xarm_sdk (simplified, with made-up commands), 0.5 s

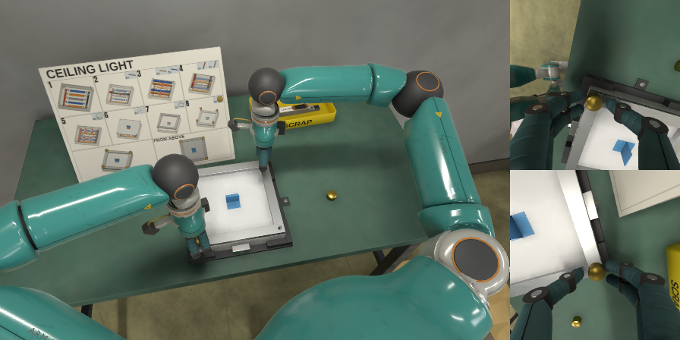R 524 -83 73, 0 -1 -100, 89 -46 0, 31, tips 0 -25 146, 12 23 147, -12 24 147. L 388 143 73, 1 0 -100, 100 1 1, 31, tips 0 24 145, 12 -24 147, -12 -23 147. Base. Camera 65 158 738, 53 -25 -81, -41 -91 1
right.set_servo_cartesian([523.8, -82.9, 72.7, 179.8, 0.5, 62.9])
right.set_gripper_position(210)
right.move_thumb(0.0, -24.7, 145.7)
right.move_index(11.5, 23.3, 146.7)
right.move_middle(-11.5, 23.9, 147.1)
left.set_servo_cartesian([388.4, 143.0, 72.8, 179.5, 0.2, 90.6])
left.set_gripper_position(207)
left.move_thumb(0.0, 24.4, 145.0)
left.move_index(11.5, -23.5, 146.6)
left.move_middle(-11.5, -23.2, 146.6)
base.move(0.0, 0.0, 0.0)

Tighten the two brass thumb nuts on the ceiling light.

right.set_servo_cartesian([523.4, -83.1, 70.3, 179.9, 0.6, 96.7])
right.set_gripper_position(17)
right.move_thumb(0.0, -13.0, 145.7)
right.move_index(11.5, 13.6, 146.7)
right.move_middle(-11.5, 17.9, 147.1)
left.set_servo_cartesian([388.2, 143.9, 69.9, 180.0, 0.5, 124.3])
left.set_gripper_position(22)
left.move_thumb(0.0, 14.9, 145.7)
left.move_index(11.5, -13.8, 146.6)
left.move_middle(-11.5, -13.8, 146.7)
